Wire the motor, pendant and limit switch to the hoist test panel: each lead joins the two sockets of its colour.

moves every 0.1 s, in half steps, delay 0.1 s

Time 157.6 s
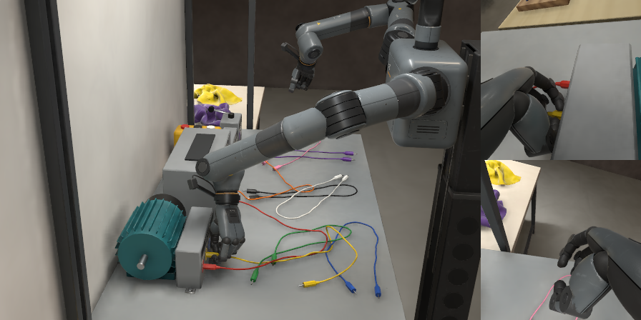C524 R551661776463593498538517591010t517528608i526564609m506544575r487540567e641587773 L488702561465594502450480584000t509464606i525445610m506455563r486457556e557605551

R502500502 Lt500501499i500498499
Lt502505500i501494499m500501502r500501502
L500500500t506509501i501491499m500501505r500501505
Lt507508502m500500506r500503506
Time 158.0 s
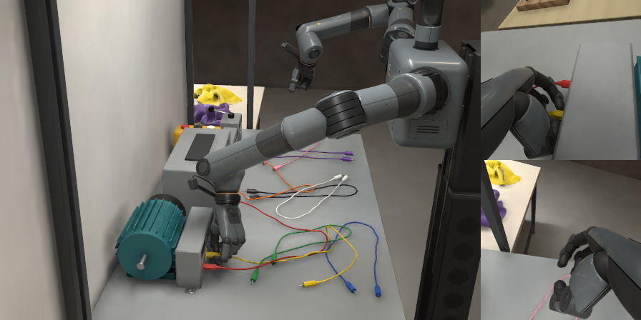C524 R551661776463593498538517591010t517528608i526564609m506544575r487540567e642587773 L488702561465594502450480585003t510467606i525440609m506455564r487458557e557605551

Lt505503501i500496500m500500506r500502506
Lt504500501i500500501m500500506r500501505
L498498500t504500501m500500505r500500504
L504496500i500501500m500500504
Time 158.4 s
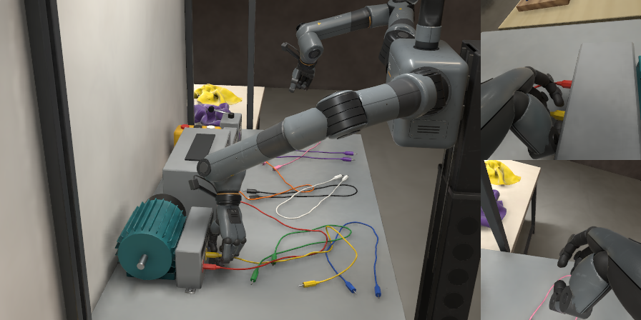C524 R551661776463593498538517591010t517528608i526564609m506544575r487540567e642587773 L489702561465594502451480585010t515471607i526435609m506456573r487460565e557605551

L520486496t504501501
L542474494r500500501
L572460493t500501500
L595454489498496498500t498500500e558448452
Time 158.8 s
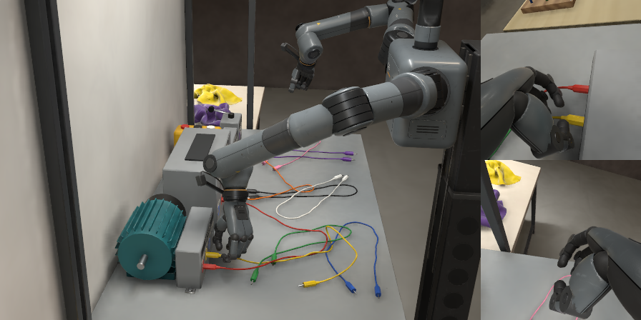C524 R551661776463593498538517591010t517528608i526564609m506544575r487540567e642587773 L495698561465594502451480585010t519472608i526435609m506456575r487460566e560601547

L607462484494492501500
L611480481492490501500
L610498477490488499500
L612512473490486499500
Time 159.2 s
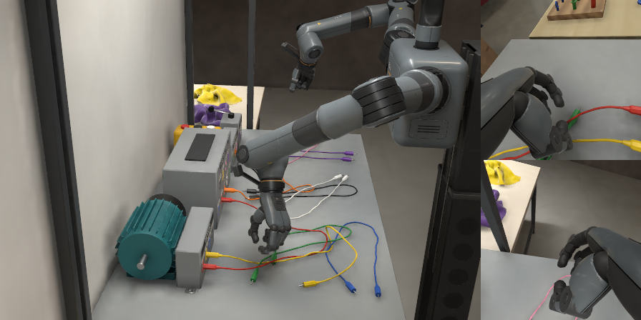C524 R551661776463593498538517591010t517528608i526564609m506544575r487540567e642587773 L518692557464593495446483583010t517472608i526435609m506456575r487460567e574593538

L610520471490486499500
L610526471490486499500
L596526475492490499500
L578524479494492499500
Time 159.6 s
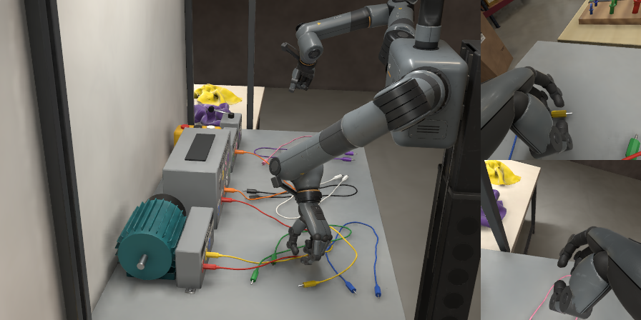C524 R551661776463593498538517591010t517528608i526564609m506544575r487540567e642587773 L542696550465592485438489578010t517472608i526435609m506456575r487460567e584592532

L557520485
L537514490
L520508494
hold
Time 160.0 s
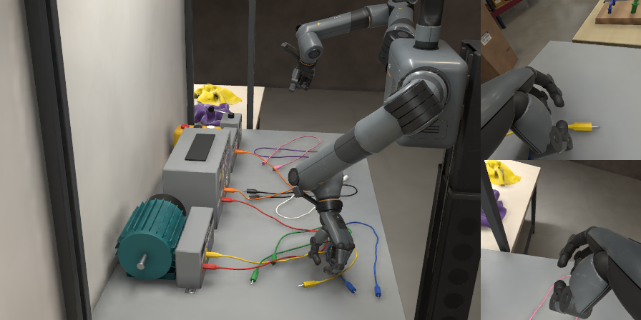C524 R551661776463593498538517591010t517528608i526564609m506544575r487540567e642587773 L554700547466592482436491576010t517472608i526435609m506456575r487460567e590593529

hold
hold
L486516497500498500500e477504508
L475534494500496500500
L475540494
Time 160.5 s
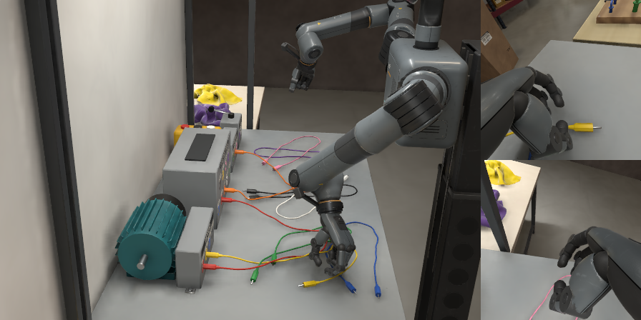C524 R551661776463593498538517591010t517528608i526564609m506544575r487540567e642587773 L552703547466592482435491576010t517472608i526435609m506456575r487460567e585594531

L484540496500498500500
L492532499500498500500
L498524500
L500516500
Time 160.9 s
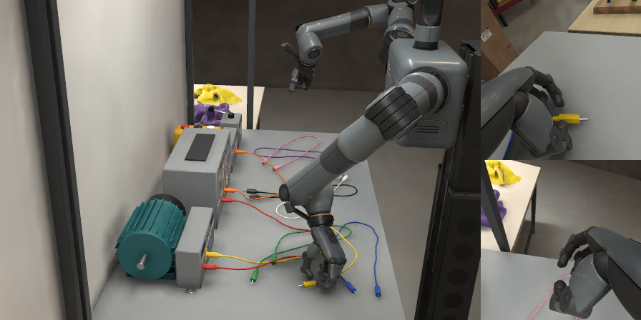C524 R551661776463593498538517591010t517528608i526564609m506544575r487540567e642587773 L549711546467592481434491575010t517472608i526435609m506456575r487460567e579599533

L500510500
L500506500
hold
L500506498
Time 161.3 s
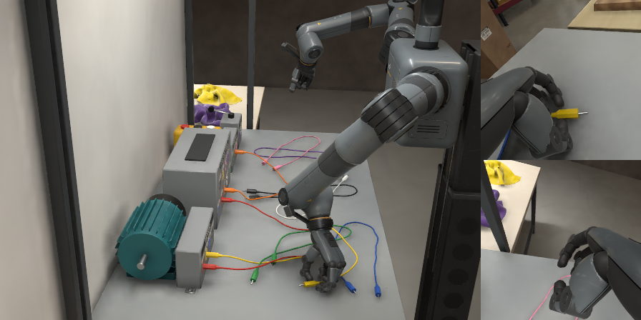C524 R551661776463593498538517591010t517528608i526564609m506544575r487540567e642587773 L549712546466592481434491575010t518472607i526435608m506456575r487460567e579599533

hold
Lt500498501i500502501
Lt500496501i500504501
hold
Li500505500
Lt499498500i499505500
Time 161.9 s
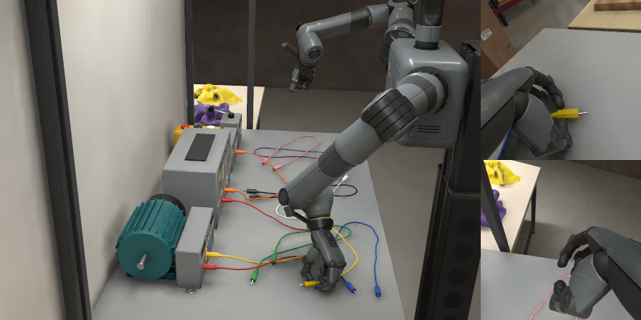C524 R551661776463593498538517591010t517528608i526564609m506544575r487540567e642587773 L549712546466592481434491574005t518469607i525439609m506456575r487460567e579599533

Li499505500
Lt499503500i500502500
Lt500493497i499508496m500500499r500500499
Lt502483492i499516490m500500497r500500497
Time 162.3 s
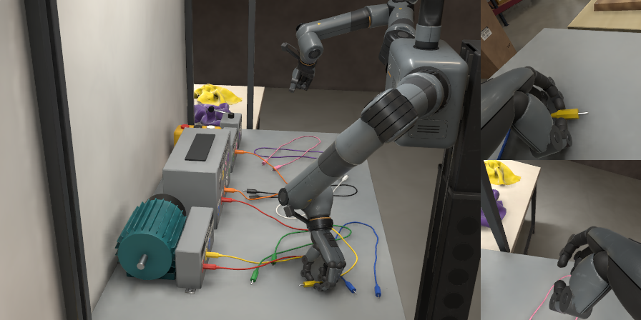C524 R551661776463593498538517591010t517528608i526564609m506544575r487540567e642587773 L549712546466592481434491574004t518469607i525443608m506456575r487460567e579599533

Lt503476488i498521485
Lm500500497r500500497
Lt504477489m500500497r500500497
Lm500500497r500500497
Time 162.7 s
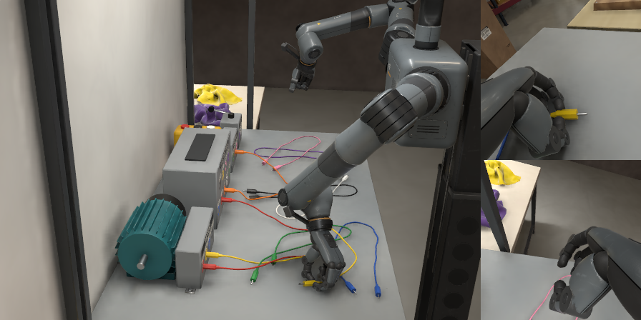C524 R551661776463593498538517591010t517528608i526564609m506544575r487540567e642587773 L548712546466592481434491574000t516466605i525445607m506456571r487460563e579599533

Li499520486m500500497r500500497
Lm500500497r500500497
L502500500
L502482500t505478488i498521485m500500497r500499497
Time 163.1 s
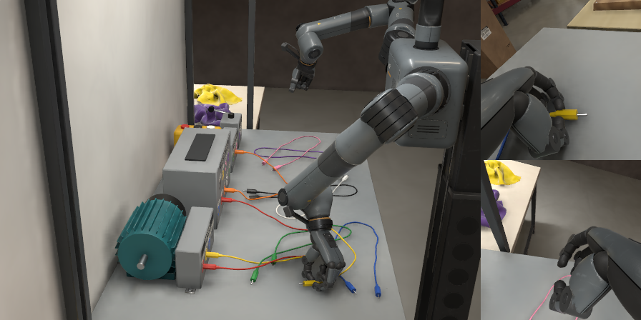C524 R551661776463593498538517591010t517528608i526564609m506544575r487540567e642587773 L548712546466592481434491574000t516466606i525445607m506456568r487460560e579599533

L500460504
L498432518500502500500t506481491i498519488m500500497
L495414535502506500500t506485494i499515491m500500497r500499498
L489406555502508502500t506488496i499512494
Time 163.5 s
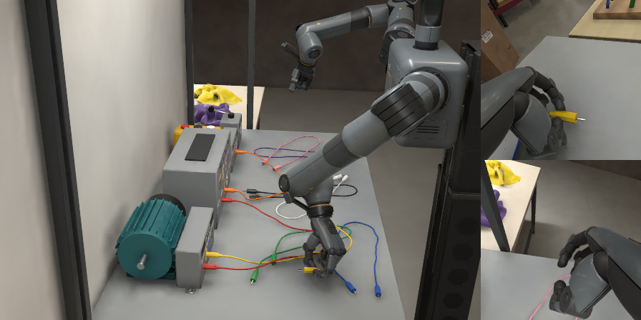C524 R551661776463593498538517591010t517528608i526564609m506544575r487540567e642587773 L548702549466592482435491575000t513465606i525446608m506456565r487459557e583595532

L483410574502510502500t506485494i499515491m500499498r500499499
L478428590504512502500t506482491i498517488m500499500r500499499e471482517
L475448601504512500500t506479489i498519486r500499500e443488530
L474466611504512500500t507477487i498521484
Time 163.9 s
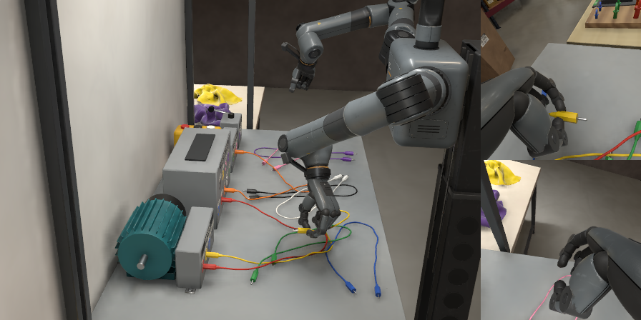C524 R551661776463593498538517591010t517528608i526564609m506544575r487540567e641586773 L545684566464592488441488580000t514466607i525445609m506455563r486458556e585589532

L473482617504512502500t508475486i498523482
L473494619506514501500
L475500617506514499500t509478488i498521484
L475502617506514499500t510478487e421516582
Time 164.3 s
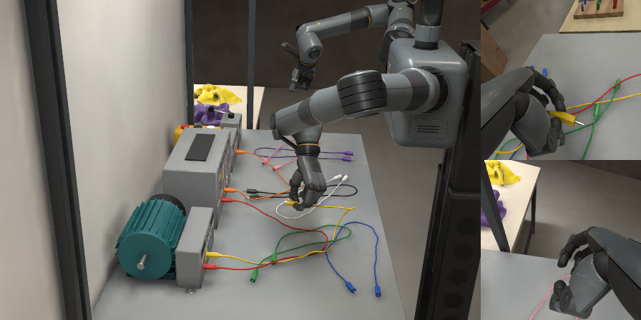C524 R551661776463593498538517591010t517528608i526564609m506544575r487540567e642586773 L539680591463593494449485585000t511464606i525446609m506455563r486457556e566591544

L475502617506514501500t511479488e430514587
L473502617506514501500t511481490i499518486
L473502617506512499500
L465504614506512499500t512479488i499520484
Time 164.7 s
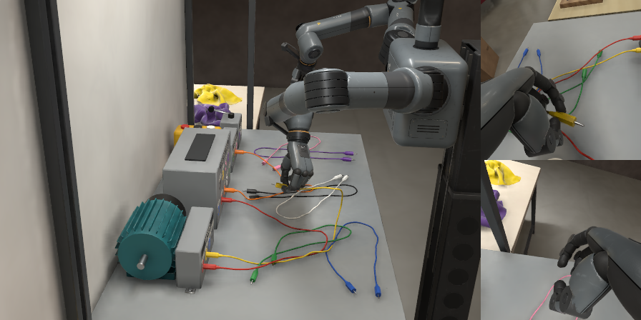C524 R551661776463593498538517591010t517528608i526564609m506544575r487540567e642586773 L533681617463593501458482589000t509463606i524447608m506455563r486457556e550595563

L452506607504512502500t512478487i498521483
L430508587504510502500
L412512563504508502500
L411514533
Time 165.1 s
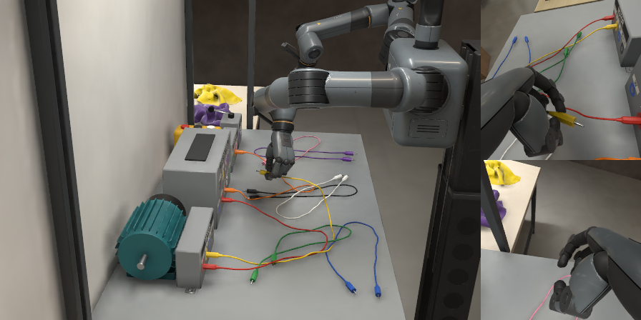C524 R551661776463593498538517591010t517528608i526564609m506544575r487540567e642586773 L521682639463593506464480591000t509463606i524447608m506455563r486457556e543600582

L421514512502502500500
L440514502
L462512500
L482506498
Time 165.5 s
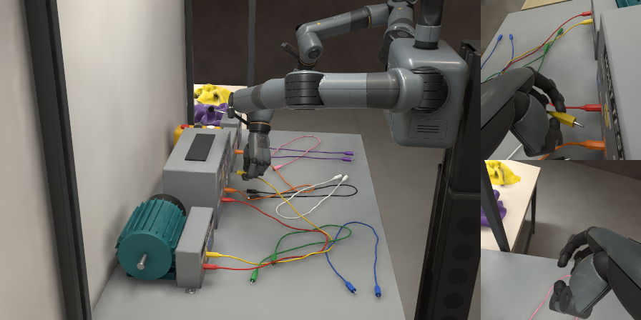C524 R551661776463593498538517591010t517528608i526564609m506544575r487540567e642586773 L506686643464593507465479592000t509463606i524447608m506455563r486457556e541603589

Lt512481490i499518486
Lt512485493i499515490m500500498r500499499
Lt511489496i499511493
Lt510490496i499510493m500500499
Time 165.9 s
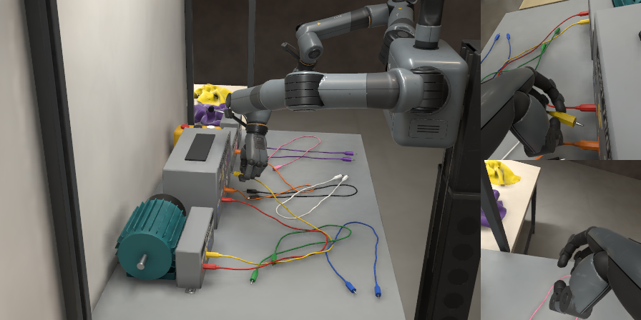C524 R551661776463593498538517591010t517528608i526564609m506544575r487540567e642586773 L505686642463593508466479592000t510464606i524447609m506455562r486456555e541604590

Lt510489495m500500501
hold
hold
Lt507488494i499512492r500501501
